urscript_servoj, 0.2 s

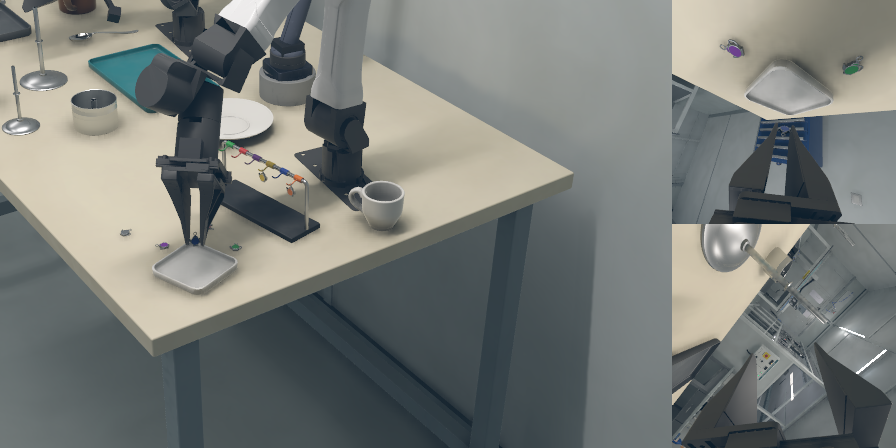R joints -27 -38 167 -26 49 30, 351 -307 947, 96 24 -17, -9 79 60, 75. L joints -14 -6 132 20 118 33, 363 435 875, 37 57 -73, -83 56 2, 17. Camera 837 1608 1696, -43 -73 -53, -87 49 3
servoj([-0.4771, -0.6625, 2.9141, -0.4611, 0.8591, 0.5149]) # right
rq_move(0) # right
servoj([-0.2419, -0.1089, 2.3114, 0.3420, 2.0554, 0.5786]) # left
rq_move(196) # left

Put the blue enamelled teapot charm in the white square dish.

servoj([-0.2418, -0.0962, 2.3353, 0.3077, 2.0574, 0.5796]) # left
rq_move(202) # left
